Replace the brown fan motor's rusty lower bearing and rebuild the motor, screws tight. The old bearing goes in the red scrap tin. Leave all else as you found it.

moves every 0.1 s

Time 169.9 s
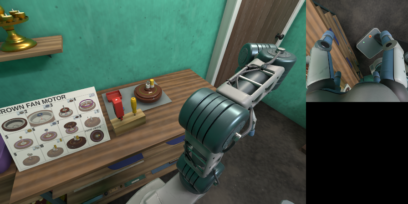C541 R572610349500600500434500425160t500407658i593500658m500593658r407500658e528554298 E452541

hold
R500497500
R500490500e500491500
R500482500e499481500
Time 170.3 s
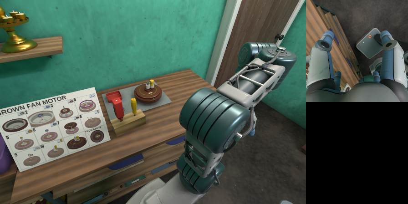C541 R572610349500600500434500425160t500407658i593500658m500593658r407500658e528555298 E452541

R499475500e501476500
R499474500e502477499
R500476500e500478500
R500482500e497481501
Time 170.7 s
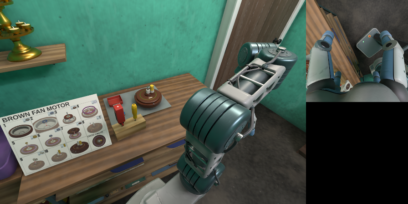C541 R572610349500600500434500425160t500407658i593500658m500593658r407500658e528555298 E452541

R500491500e498489501
hold
hold
hold
hold
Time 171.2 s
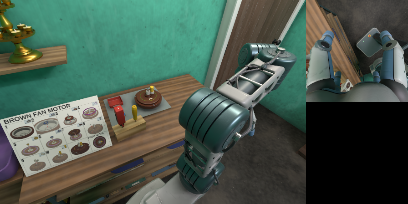C541 R572610349500600500434500425160t500407658i593500658m500593658r407500658e528554298 E452541

B500500499
B500500495
B500500489
B500500482
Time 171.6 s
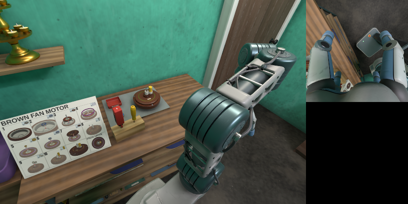C541 R572610349500600500434500425160t500407658i593500658m500593658r407500658e528554298 E452541

B500500475
R500500499 B500500469
B500500463
B500500458
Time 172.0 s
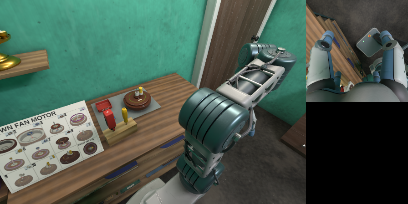C541 R572610348500600500434500425160t500407658i593500658m500593658r407500658e528554298 E452541

R501500500 B500500452
B500500447
B500500443
B500500438
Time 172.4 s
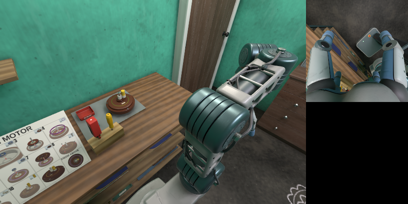C541 R572610348500600500434500425160t500407658i593500658m500593658r407500658e527554298 E452541

B500500434
B500500430
B500500427
B500500423
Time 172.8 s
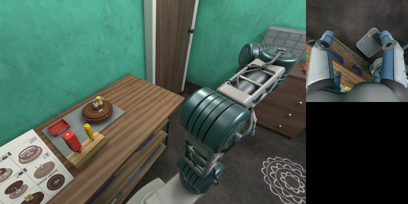C541 R572610348500600500434500425160t500407658i593500658m500593658r407500658e527554298 E452541

B500500420
B500500418
B500500417
B500500416
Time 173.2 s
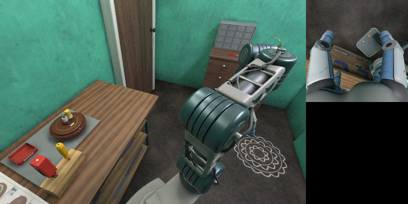C541 R572610348500600500434500425160t500407658i593500658m500593658r407500658e527554298 E452541

B500500416
B500500416
B500500416
B500500416
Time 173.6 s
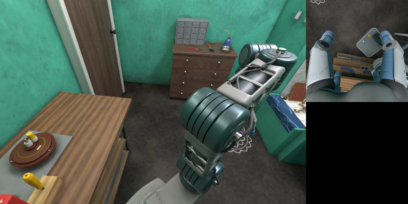C541 R572610348500600500434500425160t500407658i593500658m500593658r407500658e527554298 E452541

B500500418
B500500421
B500500423
B500500426
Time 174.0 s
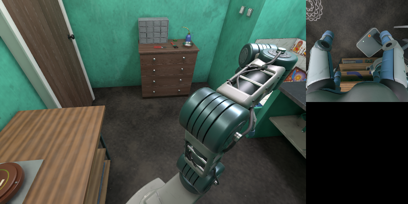C541 R572610348500600500434500425160t500407658i593500658m500593658r407500658e527554298 E452541

B500500429
B500500433
B500500438
B500500443
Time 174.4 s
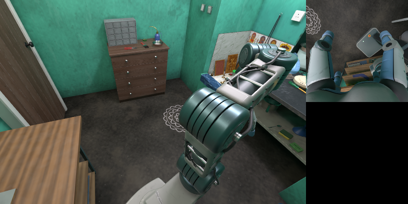C541 R572610348500600500434500425160t500407658i593500658m500593658r407500658e527554298 E452541

B500500447
B500500452
B500500458
B500500464
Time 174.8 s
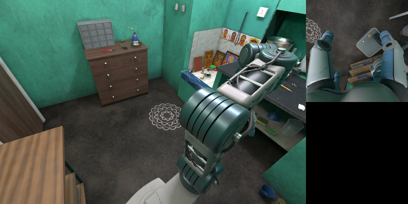C541 R572610348500600500434500425160t500407658i593500658m500593658r407500658e527554298 E452541

B500500470
B500500476
R499500500 B500500482
B500500488
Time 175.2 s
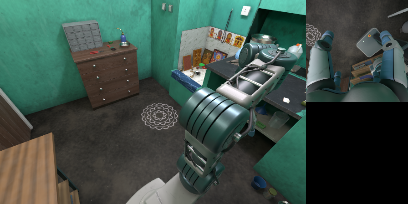C541 R572610348500600500434500425160t500407658i593500658m500593658r407500658e528554298 E452541

hold
B507500498
B522500496
B536500493
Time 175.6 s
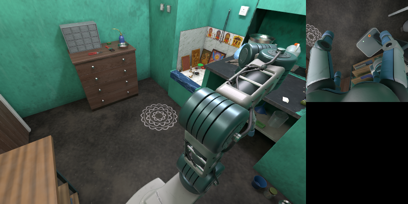C541 R572610349499600500434500425160t500407658i593500658m500593658r407500658e529554297 E452541

B543500491
R499499501 B541500491
B530500493
B514500497
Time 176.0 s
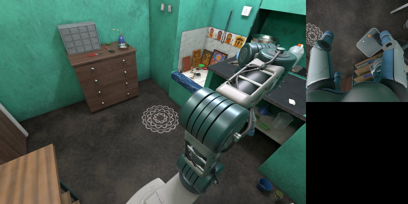C541 R572610348500600500434500425160t500407658i593500658m500593658r407500658e529554297 E452541

B504500503
B502500511
B504500522
B506500532
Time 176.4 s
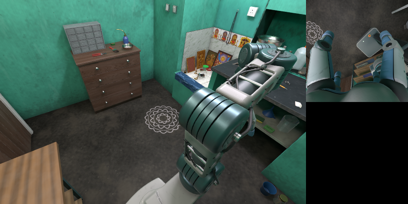C541 R572610349500600500434500425160t500407658i593500658m500593658r407500658e528554297 E452541

B507500539
B509500545
B511501552
R499500501 B513501559
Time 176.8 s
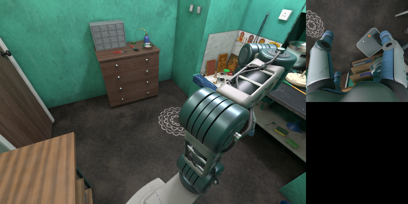C541 R572610349500600500434500425160t500407658i593500658m500593658r407500658e527554298 E452541

B514501564
R499500500 B514501568
B515501573
B516501577
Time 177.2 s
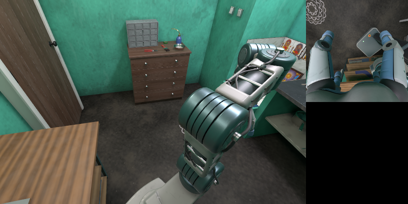C541 R571610349500600500434500425160t500407658i593500658m500593658r407500658e529554297 E452541

B517501579
B517501580
B517501581
B517501581
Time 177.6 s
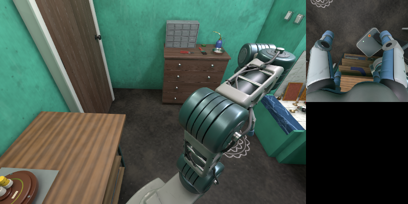C541 R571610349500600500434500425160t500407658i593500658m500593658r407500658e529554297 E452541

B517501579
B516501576
B515501573
B515501569
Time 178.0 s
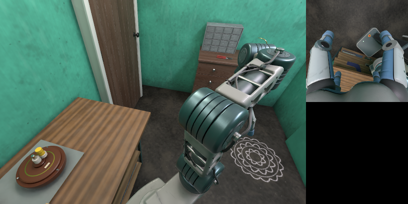C541 R571610349500600500434500425160t500407658i593500658m500593658r407500658e529554297 E452541

B514501564
B512501558
B511501551
B509501544
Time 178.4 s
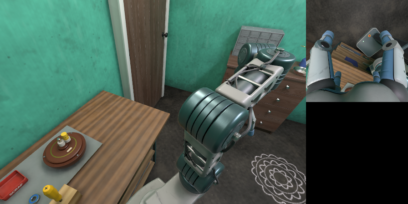C541 R571610349500600500434500425160t500407658i593500658m500593658r407500658e528554297 E452541

R500500500 B508501536
B506501528
B504501519
B502501511
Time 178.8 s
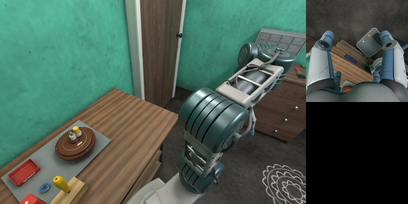C541 R572610349500600500434500425160t500407658i593500658m500593658r407500658e528554298 E452541

R501500499
hold
hold
hold
B500500500
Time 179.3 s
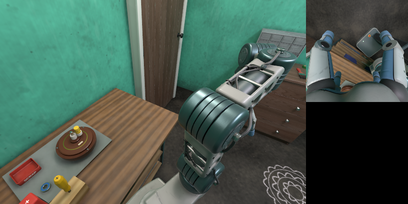C541 R572610349500600500434500425160t500407658i593500658m500593658r407500658e527554298 E452541

E513502
E538506
E572512
E603518
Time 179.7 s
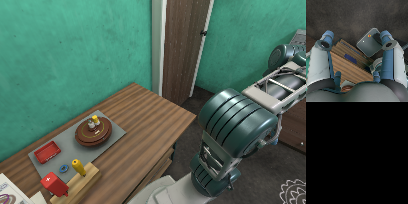C543 R593609333500600500421500439160t500407658i593500658m500593658r407500658e540553292 E463543

E626522
E637523
E634522
E616519
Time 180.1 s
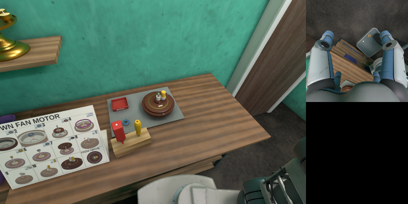C549 R634607266500600500400500492160t500407658i593500658m500593658r407500658e567551261 E496549

E586515
E551509
hold
hold
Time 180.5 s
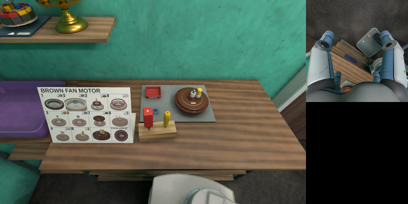C551 R639607235500600500401500515160t500407658i593500658m500593658r407500658e572550245 E509551

hold
hold
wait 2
R499500506
R498500515e499500499
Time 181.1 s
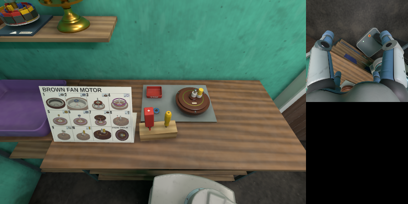C551 R639607235500600500401500516160t500407658i593500658m500593658r407500658e572550245 E509551

R495500529500501500500e499500497
R493500540500502500500e500500496
R492501549500502500500e501500496
R492501554501502500500e503500498
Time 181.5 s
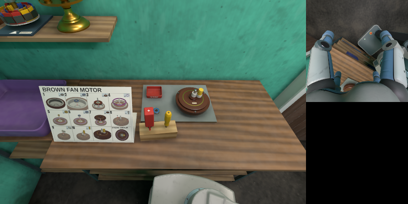C551 R636606248500600499402500518160t500407658i593500658m500593658r407500658e572550244 E509551

R490502556e505499501
R488502556501502501500e506499503
R486502556e507499505
R483501555501502500500e507500507
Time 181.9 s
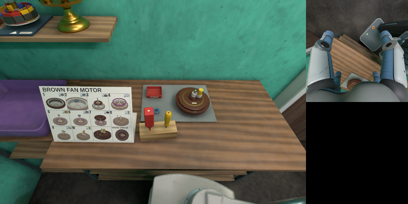C551 R631606274500600499402500521160t500407658i593500658m500593658r407500658e574550245 E509551

R480501553501502500500e506500508
R477501552501502501500e507501509
R474501550501502501500e506499510
R471501548501502500500e505500511
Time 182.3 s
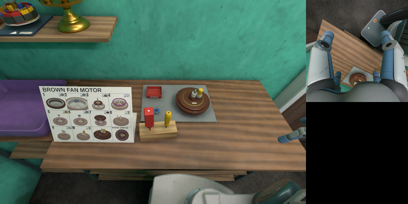C551 R621606296500600499403500524160t500407658i593500658m500593658r407500658e576550249 E509551

R467501545
R464501543501501500500
R461501540501502501500
R459501537500502501500
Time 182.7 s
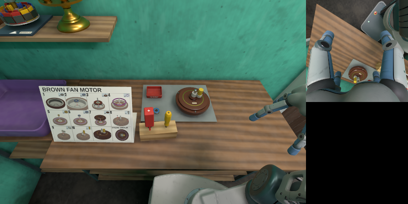C551 R608606313501600500404501526160t500407658i593500658m500593658r407500658e577550255 E509551

R457501534500502501500
R454501532
R451501529501502500500
R450501525
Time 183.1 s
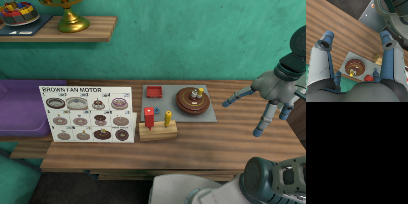C551 R589606327500600499404501529160t500407658i593500658m500593658r407500658e578550262 E509551

R448501522501502501500
R448501518500502501500
R447501513500502501500
R445501510
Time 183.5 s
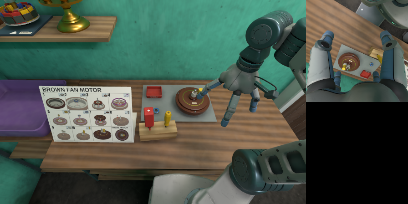C551 R563606336501600500406501533160t500407658i593500658m500593658r407500658e577550269 E509551

R444501506501501501500
R445502502500502501500
R444503498500502501500
R444503495e486502513
